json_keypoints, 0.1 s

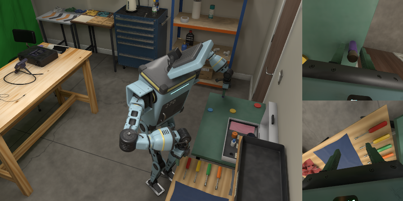R 392 -245 978, 1 0 -100, -21 98 0, 70. L 98 646 864, 0 0 -100, -46 89 0, 42. Base. Camera 959 -985 2192, -58 51 -63, 66 75 0
{"right": {"points": [391.6, -245.7, 1098.0, 402.0, -289.1, 977.9, 382.7, -201.6, 978.1]}, "left": {"points": [98.2, 646.1, 984.2, 84.0, 673.5, 864.2, 112.6, 618.6, 864.2]}, "base": [0.0, 0.0, 0.000]}

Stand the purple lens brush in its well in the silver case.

{"right": {"points": [391.7, -245.7, 1098.1, 402.0, -289.0, 978.0, 382.8, -201.6, 978.2]}, "left": {"points": [98.4, 646.0, 984.3, 84.6, 672.1, 864.4, 111.9, 619.9, 864.3]}, "base": [0.1, -0.1, 0.000]}
